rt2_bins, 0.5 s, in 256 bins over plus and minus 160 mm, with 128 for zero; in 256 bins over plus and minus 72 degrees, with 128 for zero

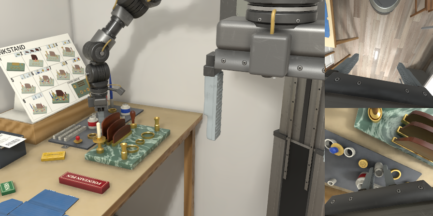R 315 -634 843, 0 0 -100, 35 94 0, 25. L 569 395 1233, 0 0 -100, -50 87 -1, 110. Base. Camera 858 633 1398, -52 -79 -34, -83 55 -1

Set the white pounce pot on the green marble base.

0 125 139 183 128 128 136 214 128 128 128 128 128 128 0 128 128 128
